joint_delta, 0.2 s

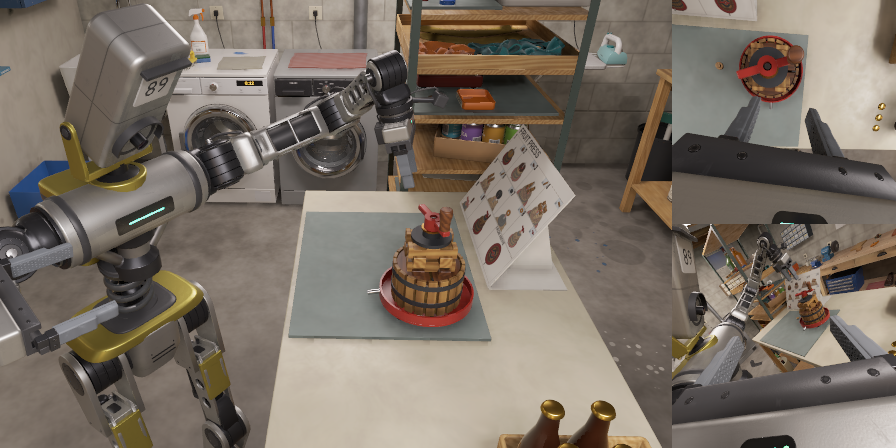R joints 33 45 21 118 -47 85 -8, 320 -214 413, 8 99 -7, 96 -9 -25, 110. L joints 118 69 -81 97 -88 115 55, 414 403 354, 23 13 -96, 47 -88 0, 58. Torso joints 478. Base. Camera 915 -430 836, -54 65 -53, 77 64 0

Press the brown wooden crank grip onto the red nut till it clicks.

L482537492538480486557460 B500500500
